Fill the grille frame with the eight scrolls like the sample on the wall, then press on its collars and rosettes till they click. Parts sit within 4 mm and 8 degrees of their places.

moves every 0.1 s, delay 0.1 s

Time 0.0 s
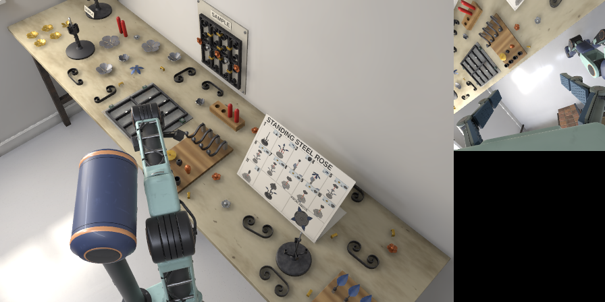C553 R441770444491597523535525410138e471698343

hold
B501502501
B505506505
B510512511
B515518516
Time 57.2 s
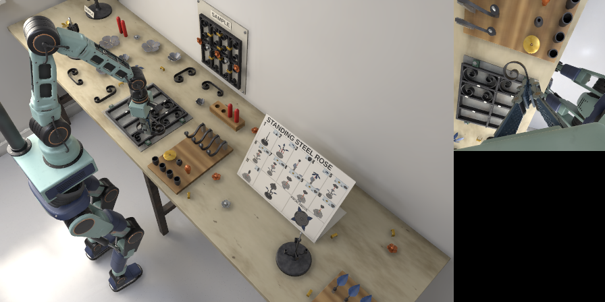C553 R416835531501600500478500402002e361701507

B500519500
B500512499
B500506500
hold
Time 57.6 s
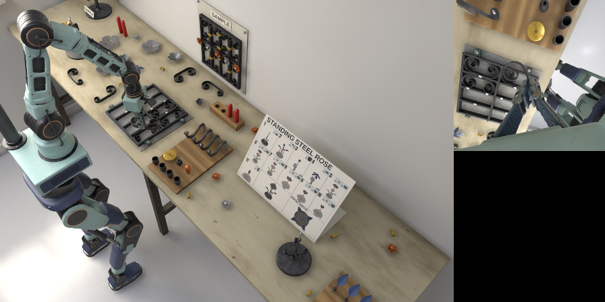C553 R411835537501600500478500402002e355701514

hold
hold
hold
R499500510500496500500
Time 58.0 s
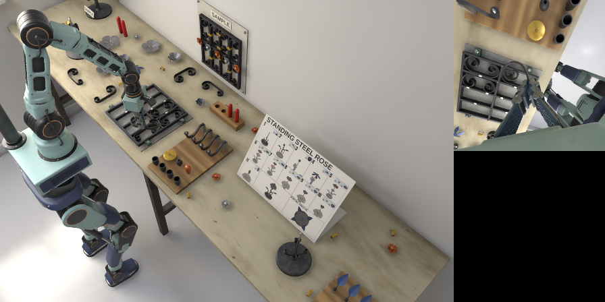C553 R410835537501600500478500402002e355701514

R499501522500491500500
R498503538500484500500
R497505549500479500500
R497506556500476500500
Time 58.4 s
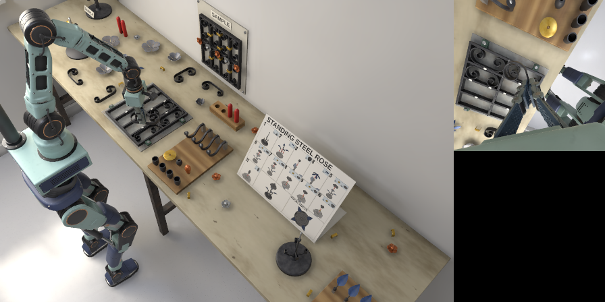C553 R410836549501600500495500400002e357703521

R497507559501475500500
R497508559501475500500
R497510558501475501500
R497513559501475501500
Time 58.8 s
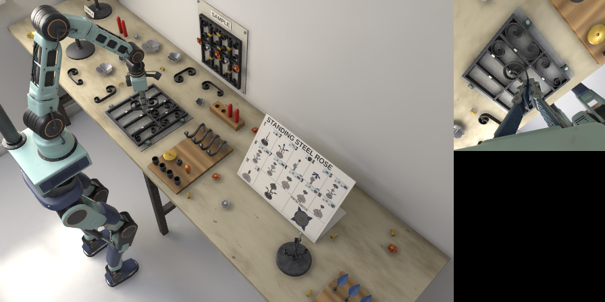C553 R408839575500600499533499406002e363709534

R497516556501477500500
R498520550501479499500
R498523540501483500500
R499522524502490500500
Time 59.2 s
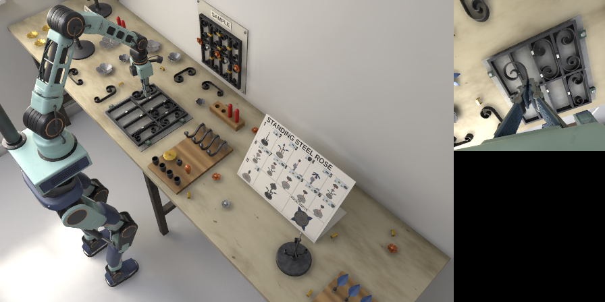C553 R407847598500600499562499421002e369719548

R500519510502495500500
R501510502
R501502499
hold
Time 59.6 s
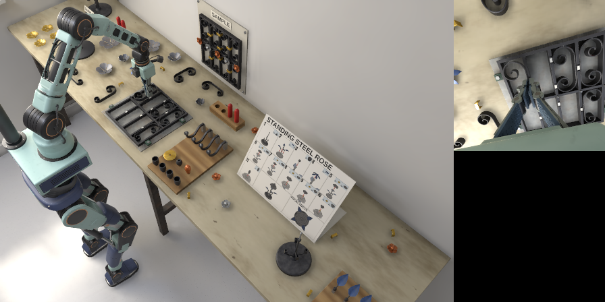C553 R407853602500600500567500426002e371722550

hold
hold
R500501501
R499502503
R498502503
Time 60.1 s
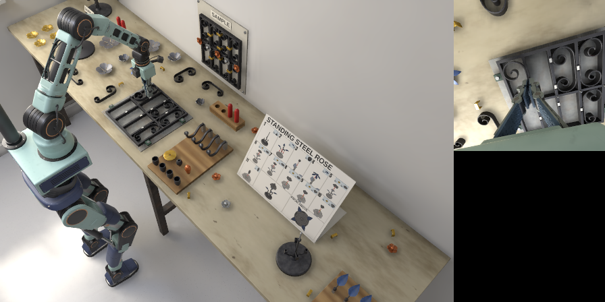C553 R407854602500600500567500426002e371723551

R499501502
R500502500
R500503500
R500505500
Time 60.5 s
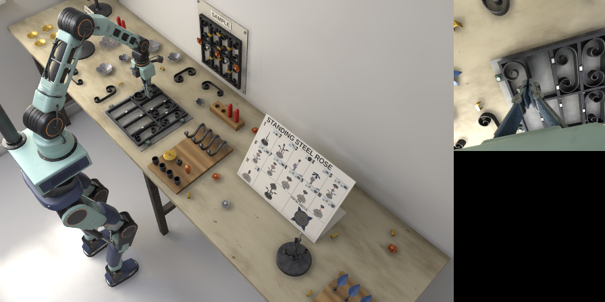C553 R407855603500600500567500426002e371723552

R500505500
R500504499
R500502499
hold
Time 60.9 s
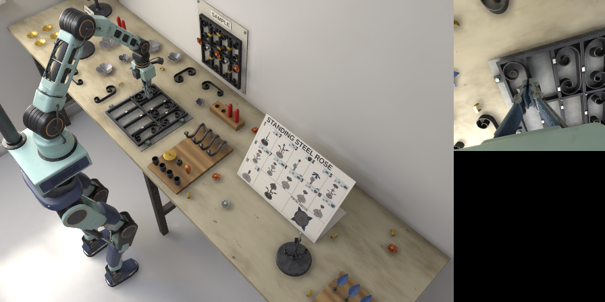C553 R407857603500600500567500426002e372724552

hold
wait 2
R500500500499500500510
R500500500499500500508
hold
